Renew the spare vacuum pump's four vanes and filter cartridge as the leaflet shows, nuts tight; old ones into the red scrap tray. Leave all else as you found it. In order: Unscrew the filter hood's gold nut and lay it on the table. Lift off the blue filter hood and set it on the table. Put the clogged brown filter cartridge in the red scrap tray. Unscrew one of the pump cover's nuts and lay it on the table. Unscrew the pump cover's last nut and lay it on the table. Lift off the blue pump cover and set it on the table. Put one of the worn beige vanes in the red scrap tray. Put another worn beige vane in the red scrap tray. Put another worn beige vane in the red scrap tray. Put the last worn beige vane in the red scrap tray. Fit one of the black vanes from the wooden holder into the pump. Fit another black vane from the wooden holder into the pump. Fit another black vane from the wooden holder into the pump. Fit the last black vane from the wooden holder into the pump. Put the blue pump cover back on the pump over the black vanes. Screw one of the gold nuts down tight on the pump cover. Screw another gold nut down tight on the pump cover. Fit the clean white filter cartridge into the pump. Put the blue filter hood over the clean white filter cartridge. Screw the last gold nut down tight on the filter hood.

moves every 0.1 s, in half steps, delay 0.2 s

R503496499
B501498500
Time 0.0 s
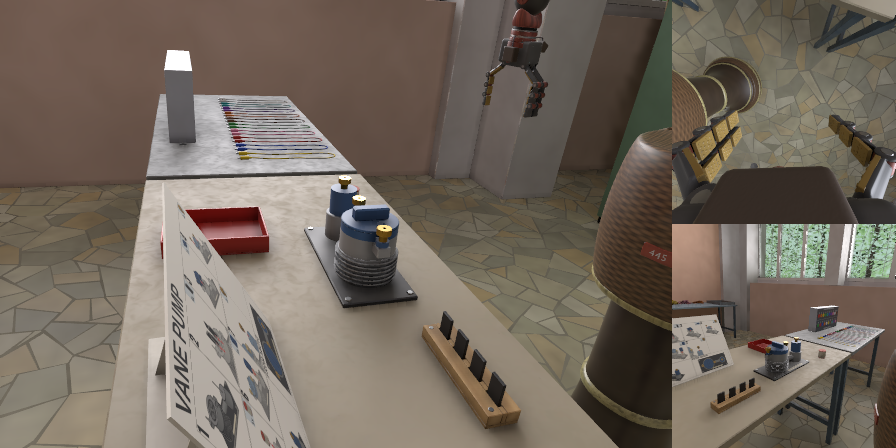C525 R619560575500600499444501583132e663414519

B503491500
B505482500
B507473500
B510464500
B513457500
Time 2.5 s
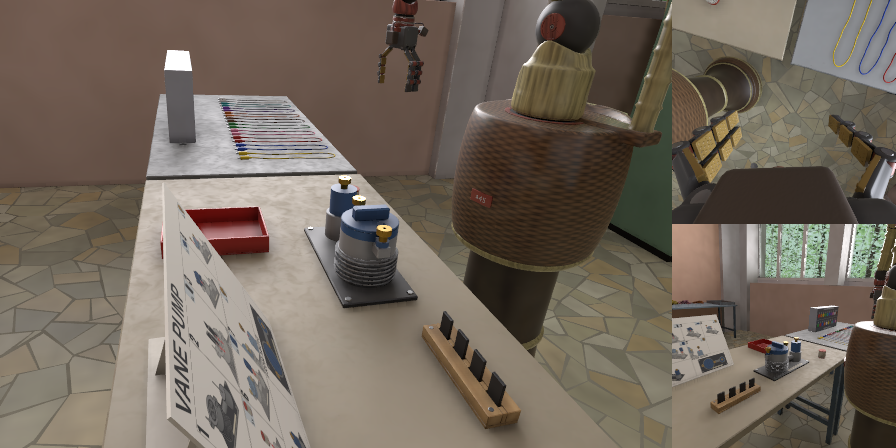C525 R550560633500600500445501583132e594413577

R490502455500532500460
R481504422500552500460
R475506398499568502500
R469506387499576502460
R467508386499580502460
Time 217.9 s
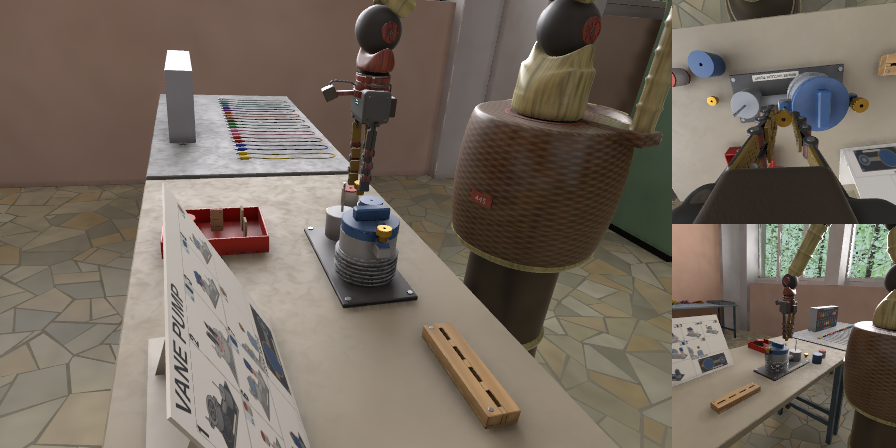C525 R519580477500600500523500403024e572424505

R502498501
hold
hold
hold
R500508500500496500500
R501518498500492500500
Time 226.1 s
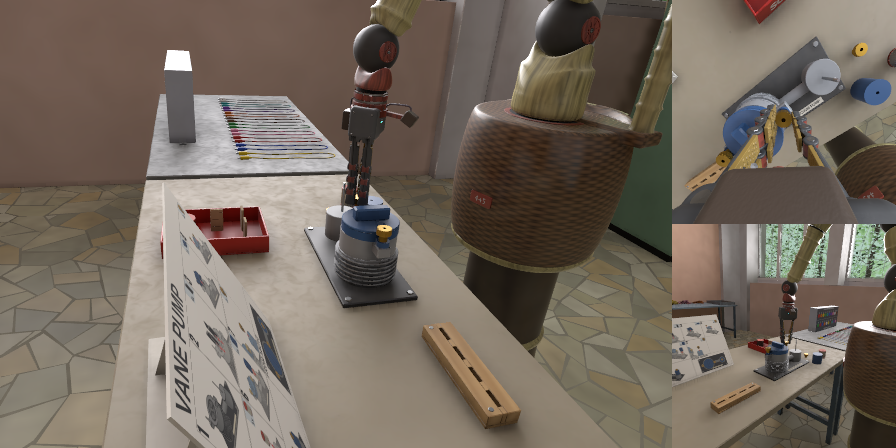C525 R519588477499600500542500591024e568428502

R503496499496624499500
R502496501498624499500
R502496501500622500500
R502496501499622502500
R502496501497622501500
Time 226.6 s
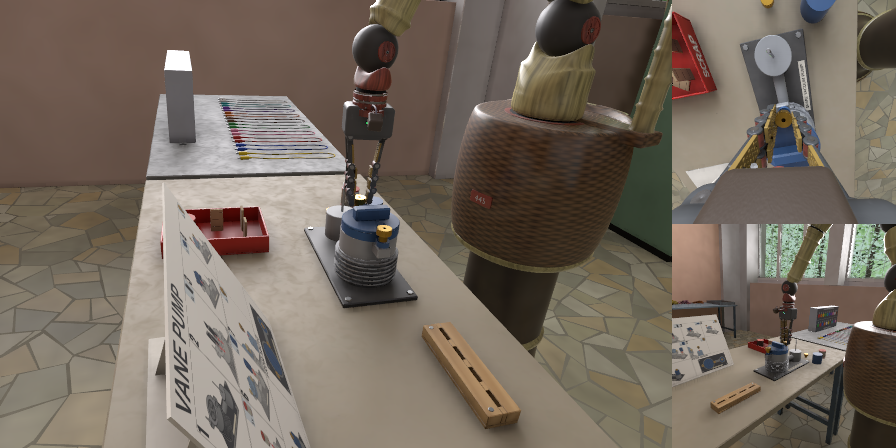C525 R519588477500600500600500501024e568429502

R500496500498612499510
R500496500500572500500
R501496503500528500500
R501496503
hold
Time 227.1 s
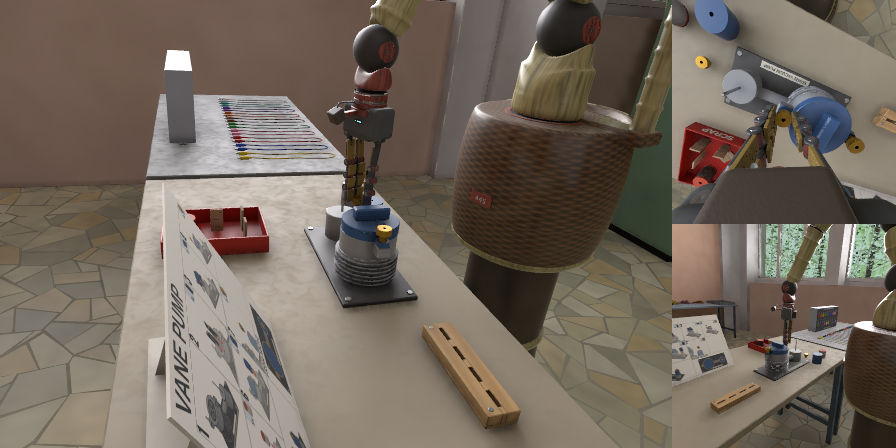C525 R519588477500600500565500424028e568429502

hold
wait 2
R502496501500450500500
R502496501500400500500
R501496503499380502500
R501498503499378502500
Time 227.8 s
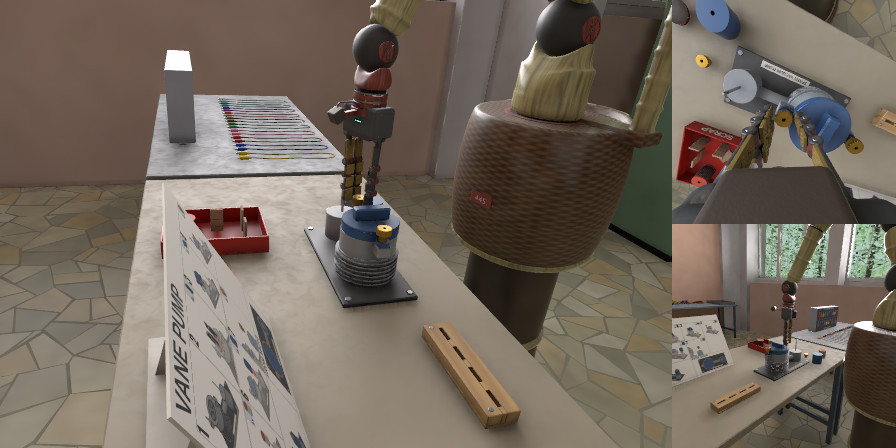C525 R519588477500600500574500433034e568429502

R501498503502378501500
R501496503502378501500
R502496501500378500500
R501498503500378500500
R501498503502378501500
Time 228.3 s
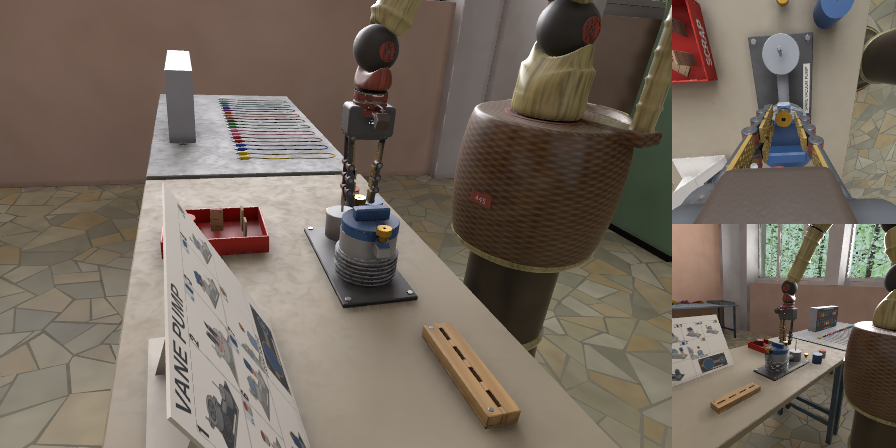C525 R519588477500600500593500537034e568428502

R501498503502378501500
R502496501500378500500
R501496503500378500500
R501496503500378500500
R501498503500376500500
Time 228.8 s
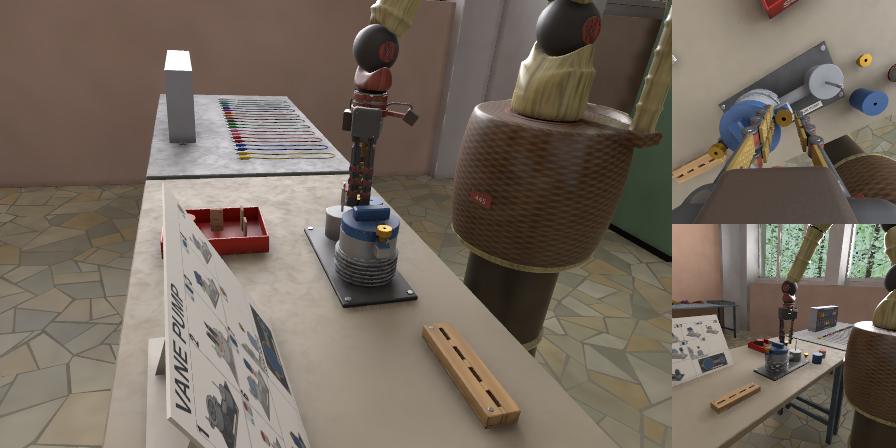C525 R519588477500600500507500600034e568429502

R502498501499376502500
R502498501501378503500
R501496503502378501500
R499496502502378501500
R501496503500380500500
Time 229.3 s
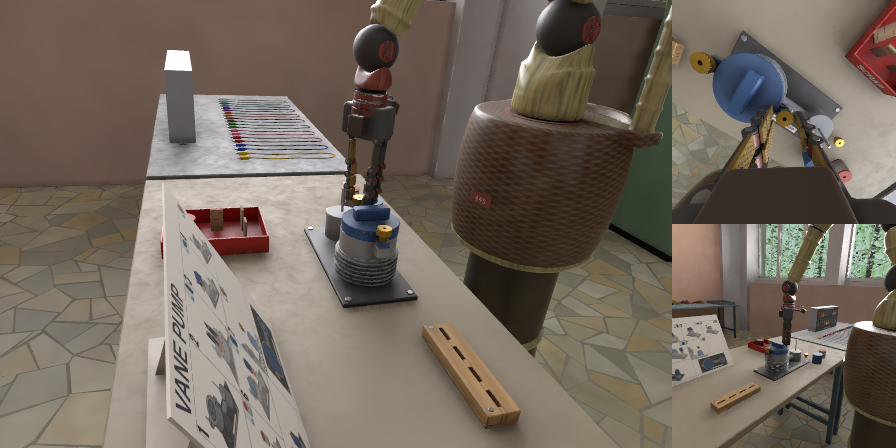C525 R519588477500600500413500549034e568429503

R502498501500388500466
R502498501500428500500
R502498501499470502500
hold
R501496503500500500500
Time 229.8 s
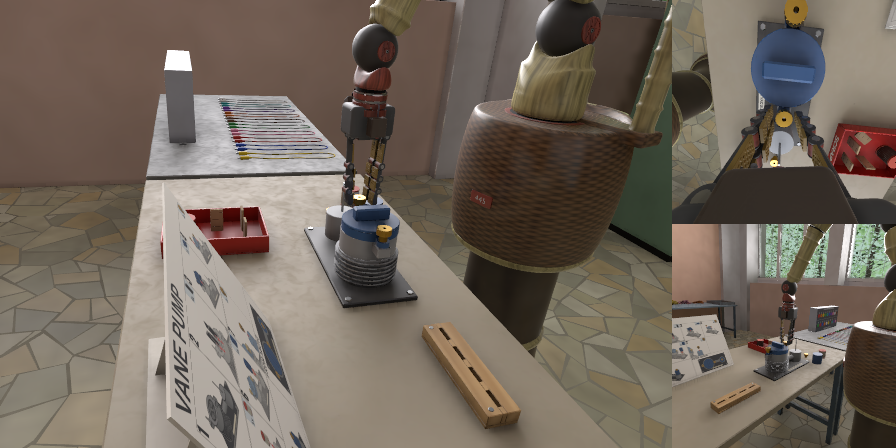C525 R519588477500600500410500456034e568429502

hold
hold
hold
R503496503
hold
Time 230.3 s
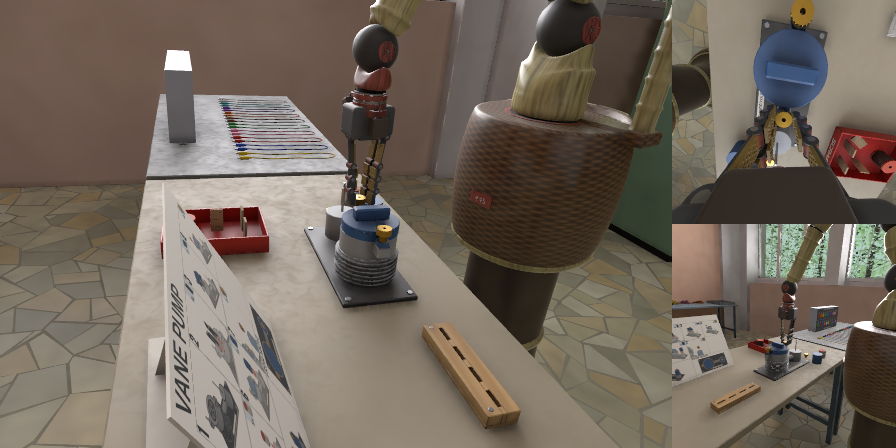C525 R519588477500600500412500453025e568429503

hold
R503496503500550500500
R503496503500600500500
R503496503498622499500
R503496503498624499500
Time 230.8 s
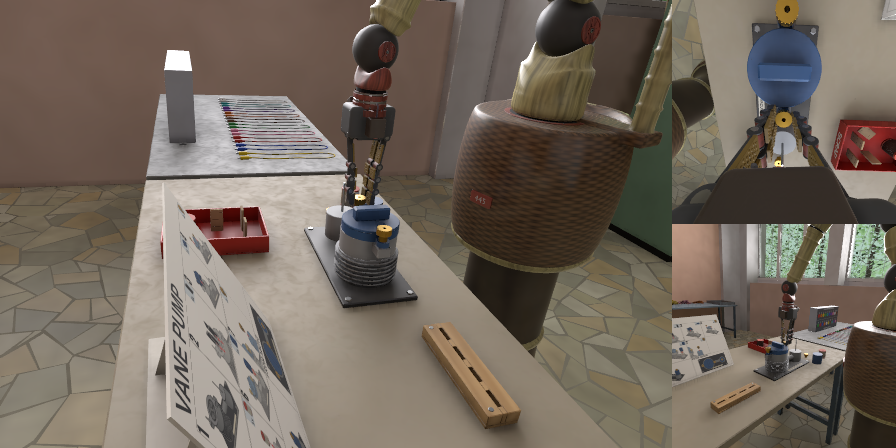C525 R519588477500600500403500475024e568429503

R503496503498624499500
R504496501498624499500
R504496501499624497500
R504496501499624497500
R504496501499624497500
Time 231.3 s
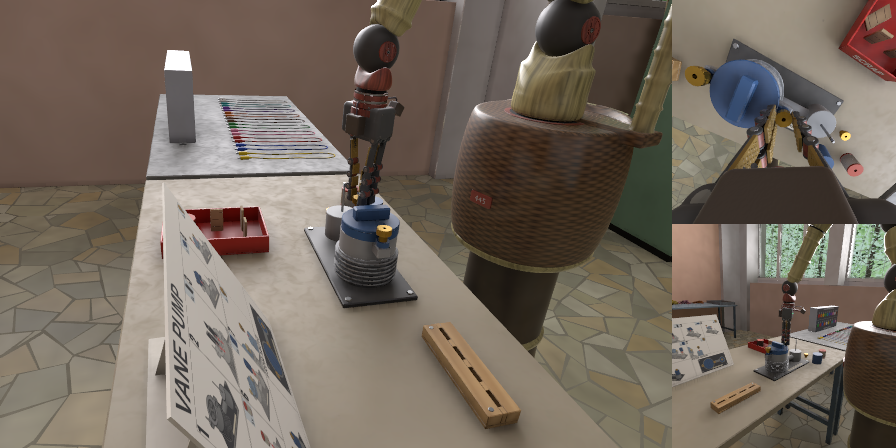C525 R519588477499600500436500577024e568428503

R504496501498624499500
R504496501498624499500
R504496501498624499500
R502496501498624499500
R502496501498624499500
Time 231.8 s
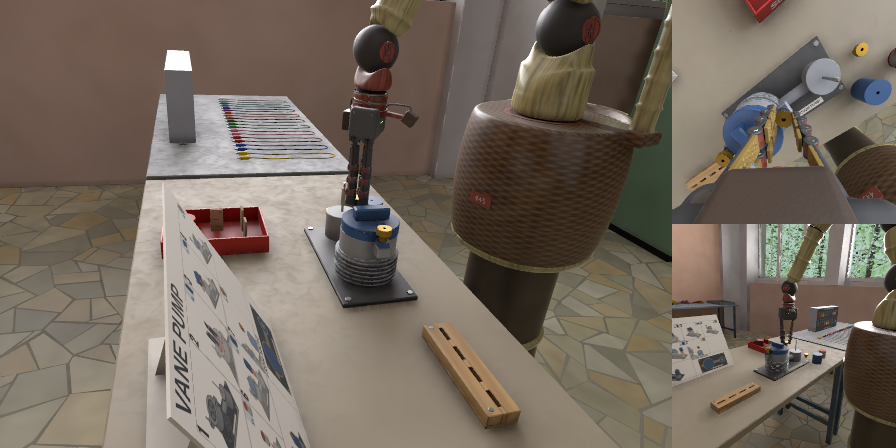C525 R519588477500600500541500591024e568429502

R502494501498624499500
R502494501497622501500
R502494501497622501500
R502494501498622499500
R502494501498622499500
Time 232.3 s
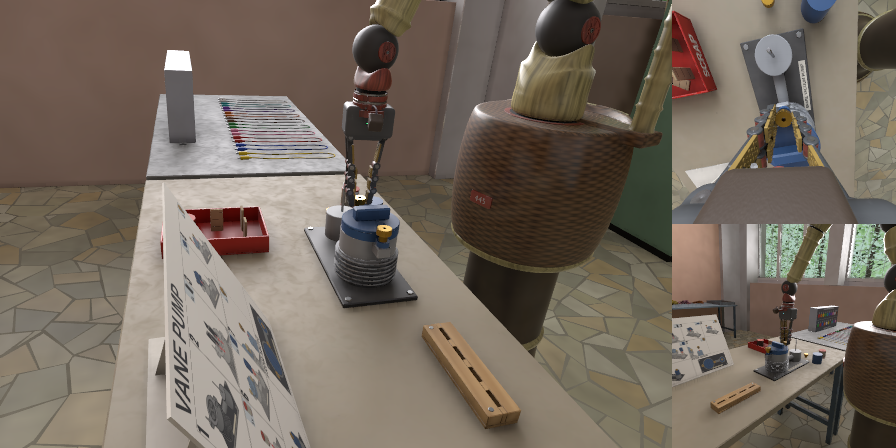C525 R519588477500600500600500502024e568429502

R501494503500614500510
R501494503500572500500
R501494503500528500500
hold
hold
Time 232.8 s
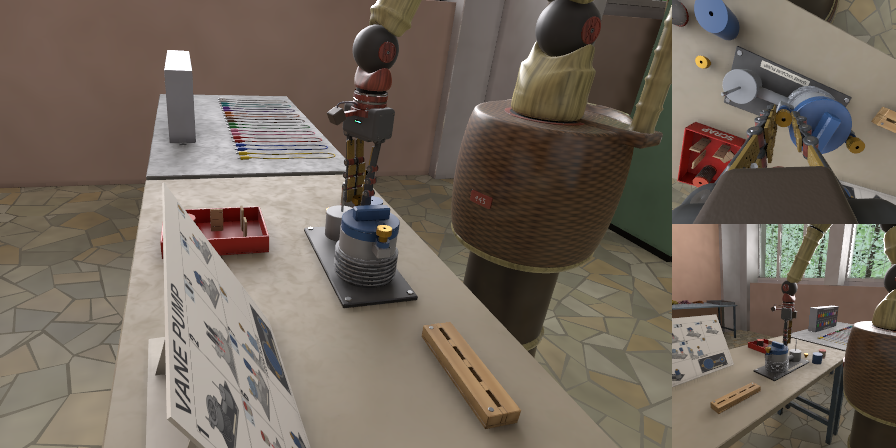C525 R519588477500600500565500424026e568429502

hold
hold
R502498501
hold
hold
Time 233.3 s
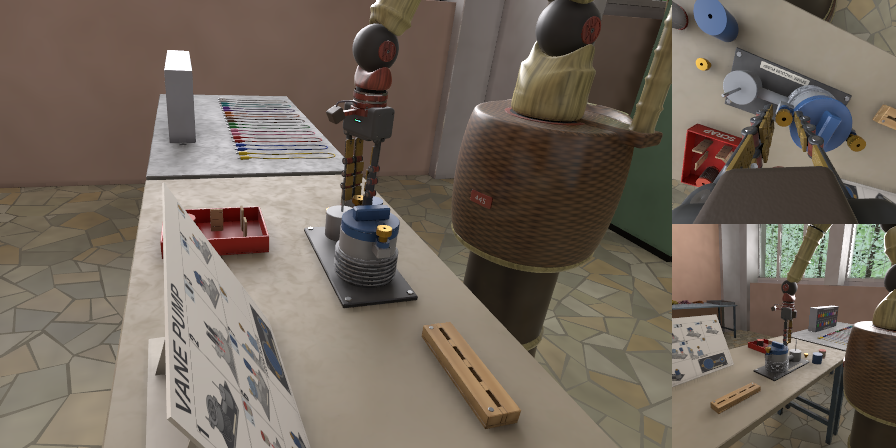C525 R519588477500600500564500423034e568429502

hold
R501498503500450500500
R501498503500400500500
R501496503500380500500
R501496503500378500500
R502496501500378500500
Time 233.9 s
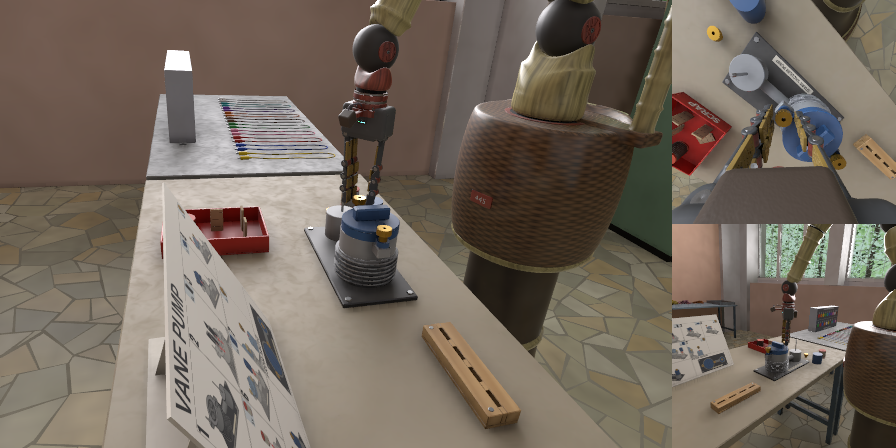C525 R519588477500600500587500450034e568429502

R502498501499378502500
R501498503499378502500
R501496503502378501500
R501496503502378501500
R502498501500376500500
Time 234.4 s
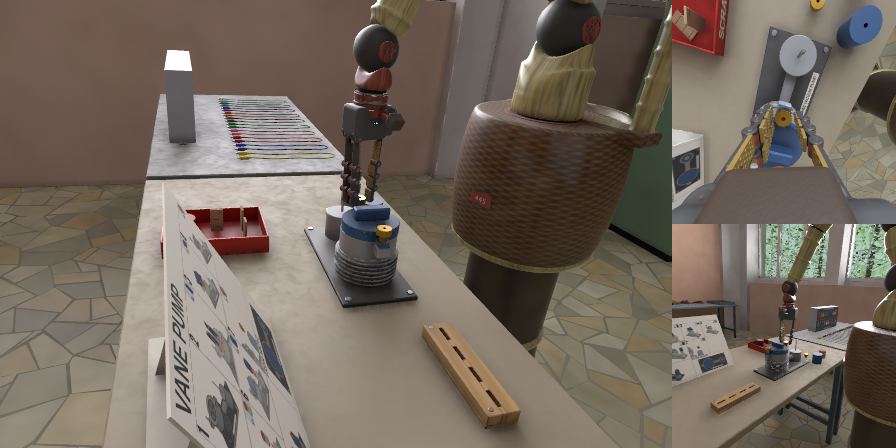C525 R519588477500600499576500565034e568429503

R501498503500378500500
R499496502502378501500
R501496503501378503500
R502496501500378500500
R503498503500378500500
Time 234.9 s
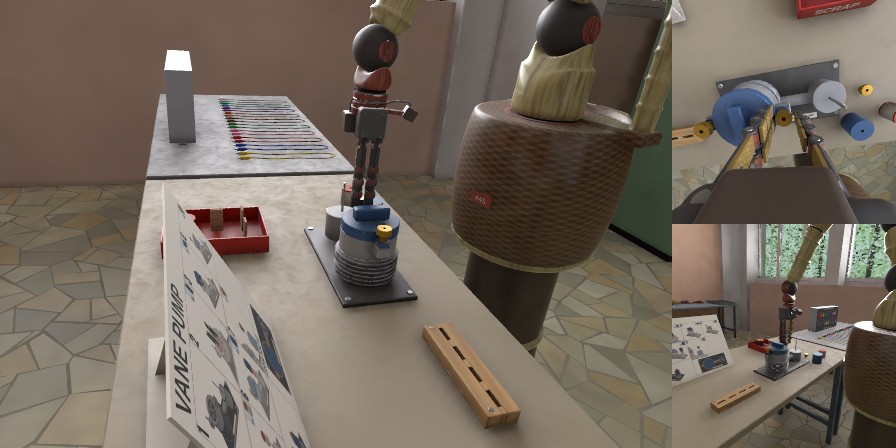C525 R519588477500600500473500596034e568429502

R499498502500378500500
R501498503502378501500
R502496501501376503500
R504496501499376502500
R502496501500378500500
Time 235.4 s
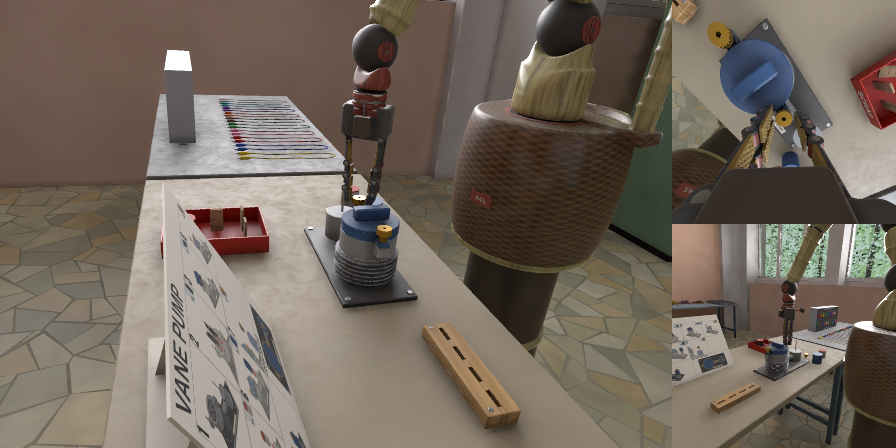C525 R519588477500600500402500518034e568429503

R499496502502380501500
R499498502502388501466
R501498503500428500500
R504498501500472500500
hold
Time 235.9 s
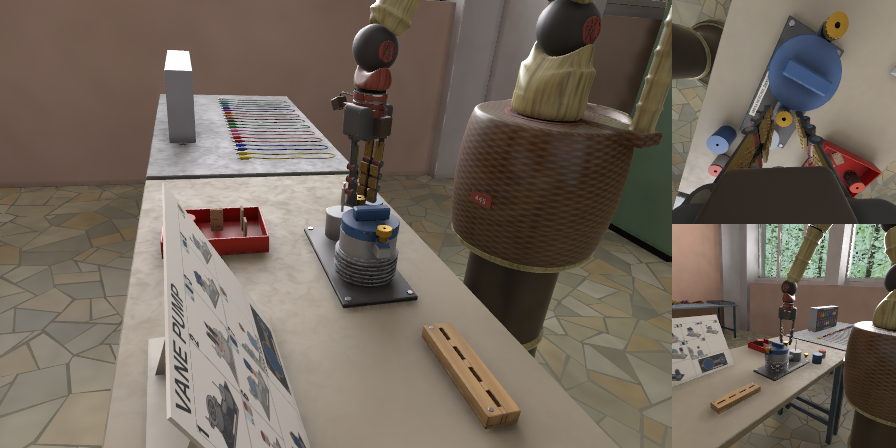C525 R519588477500600500436500423034e568429502

hold
R499496502
hold
hold
hold
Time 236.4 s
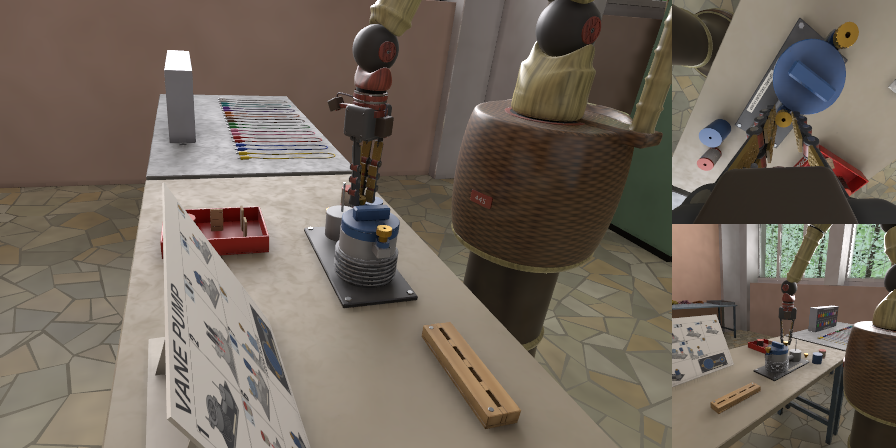C525 R519588477500600500440500420025e568429502

R502496505498550499500
R502496505498600499500
R502496505500620500500
R503496503500622500500
R503496503500624500500
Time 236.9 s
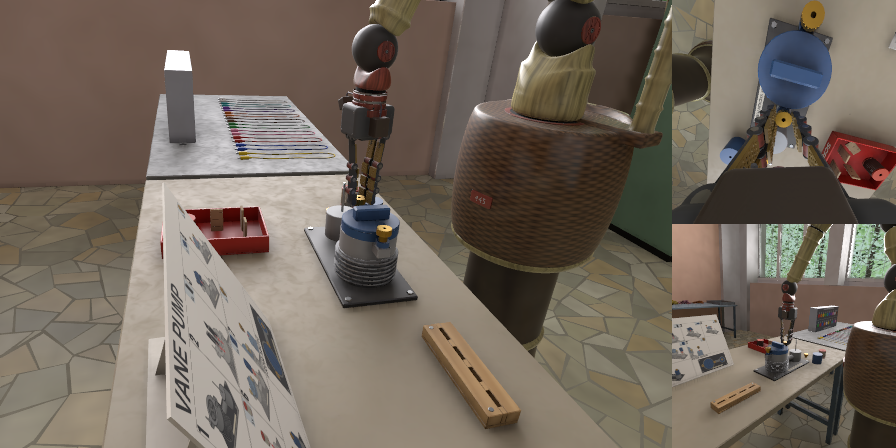C525 R519588477500600499411500454024e568429503

R503496503498624499500
R505496504498624499500
R505496504498624499500
R506496502499624497500
R506496502499624497500
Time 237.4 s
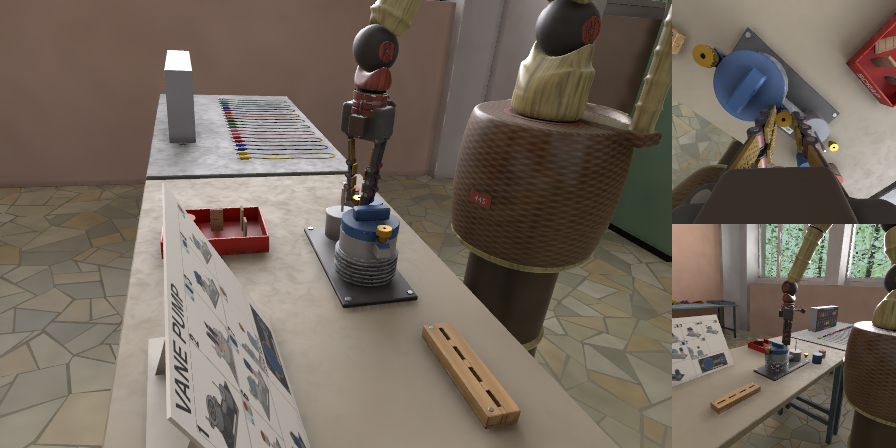C525 R519588477499600499420500560024e568428503

R504496501499624497500
R504496501499624497500
R504496501498624499500
R504496500498624499500
R504496500498624499500
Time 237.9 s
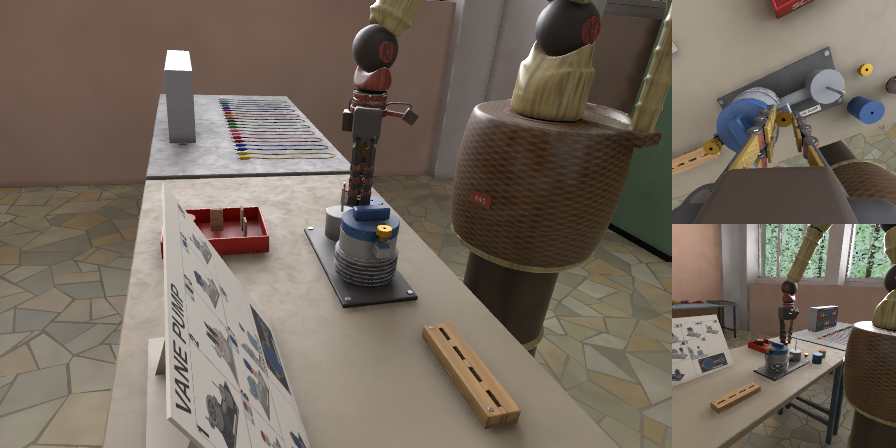C525 R519588477500600500520500598024e568429502

R503496499498624499500
R503496499498624499500
R502496501497624501500
R502496501497624501500
R502496501497624501500
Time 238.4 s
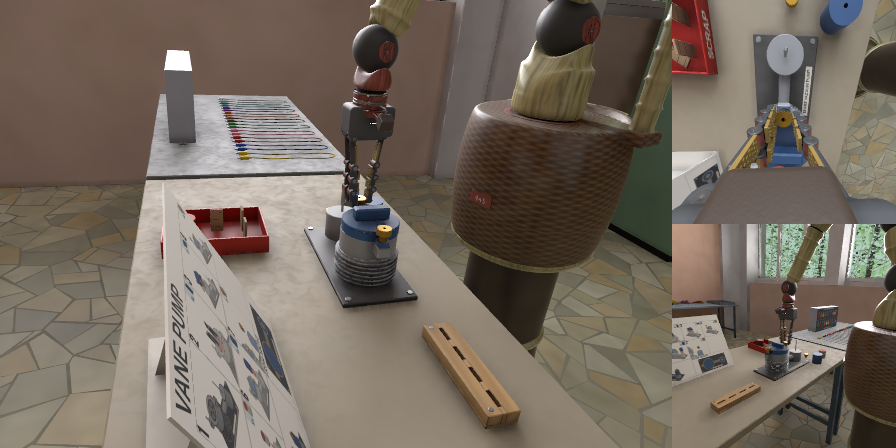C525 R519588477500600501597500524024e568429502

R502496501498622499500
R502496501498612499510
R502496501500572500500
R501494503500528500500
hold
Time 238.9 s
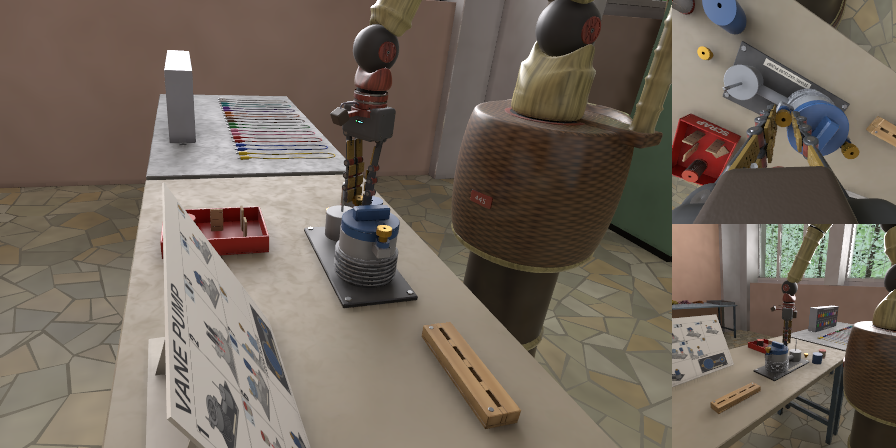C525 R519588477500600500568500427024e568429502

R501496503
R500498500500500500500
R500498500
hold
hold
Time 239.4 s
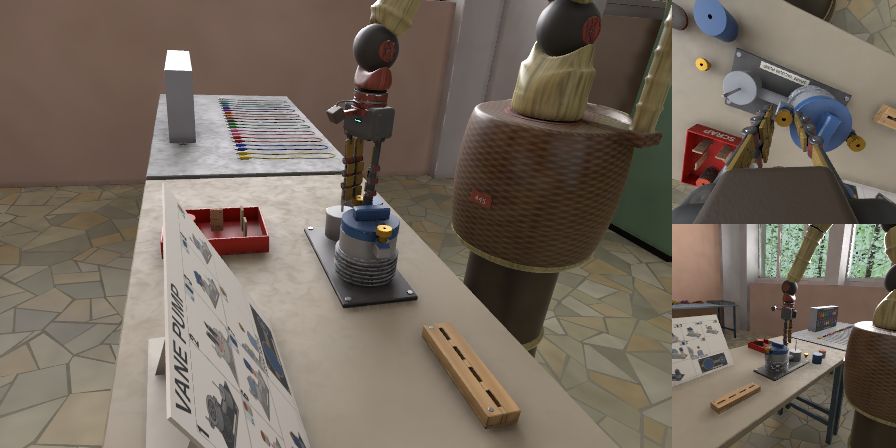C525 R519588477500600500564500423034e568429502

R503498503500452500500
R501496503500404500500
R501496503500384500500
R502496501500384500500
R502498501500384500500
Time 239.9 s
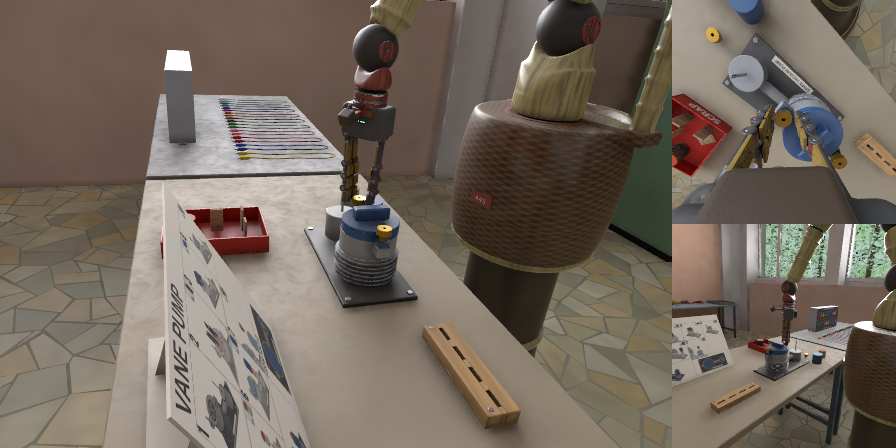C525 R519588477500600500591500458034e568429502

R501498503499384502500
R501498503499382502500
R501496503502382501500
R499496502502384501500
R502496501500384500500
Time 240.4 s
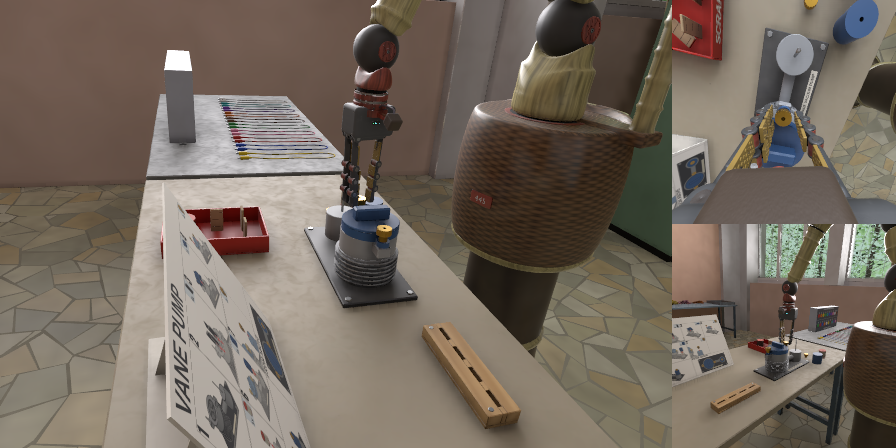C525 R519588477500600499580500560034e568429503

R502498501500384500500
R501498503502382501500
R501498503502382501500
R501496503500384500500
R501496503500384500500
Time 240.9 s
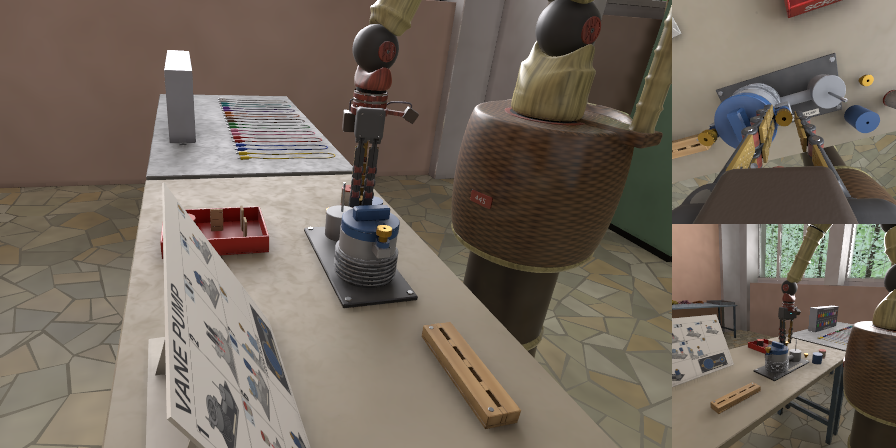C525 R519588477500600500485500599034e568429502

R501496503499384502500
R502498501499382502500
R502498501502382501500
R502496501502384501500
R501496503500384500500
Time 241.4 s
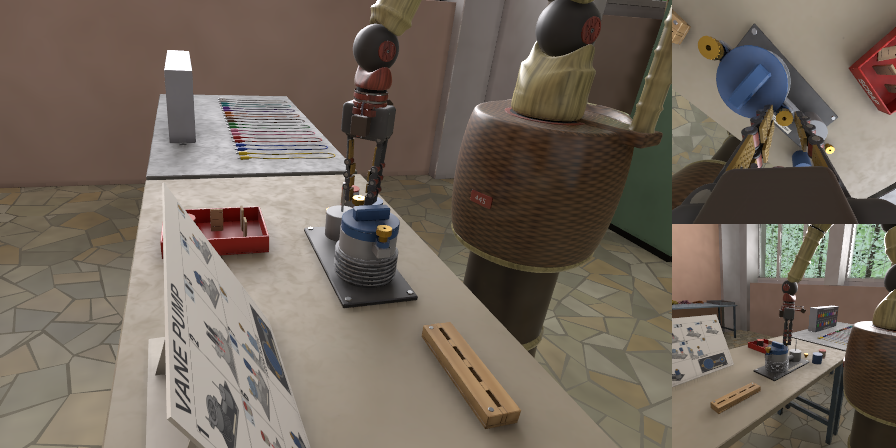C525 R519588477500600499406500534034e568429503

R501498503500384500500
R501498503499382502500
R502496501501384503500
R501496503502392501466
R502496501500432500500
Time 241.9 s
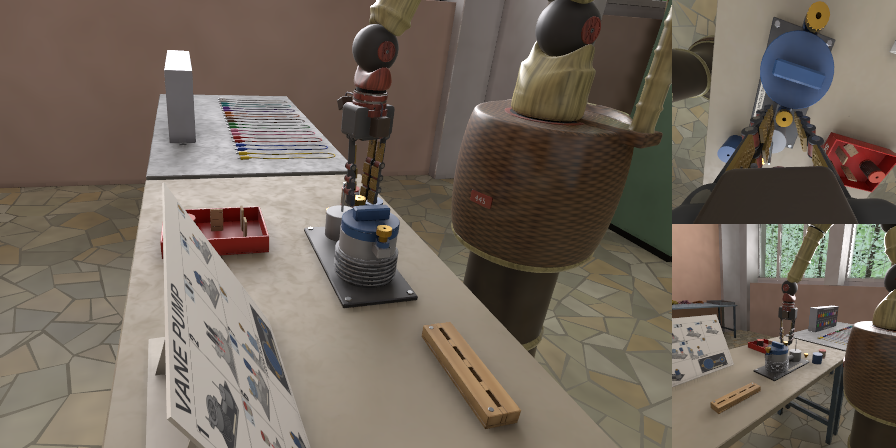C525 R519588477500600499425500433034e568429503

R501498503500474500500
R501498503
hold
hold
hold
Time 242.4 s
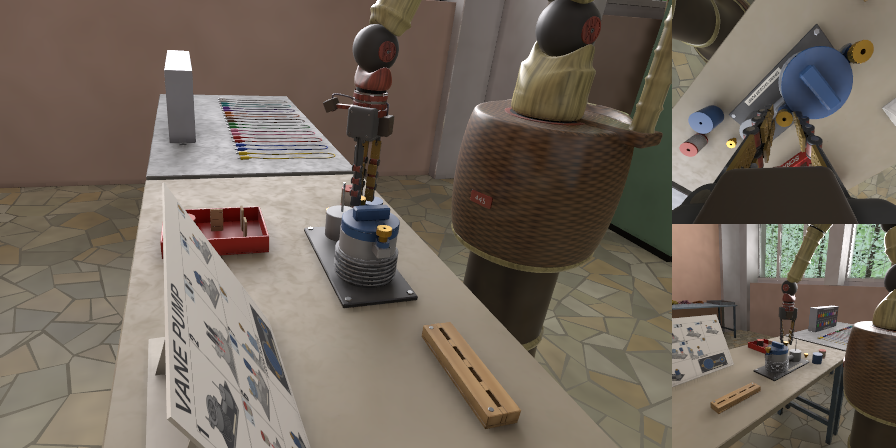C525 R519588477500600500459500409029e568429503

hold
hold
R501496503498544499500
R501496503498590499500
R501496503498610499500
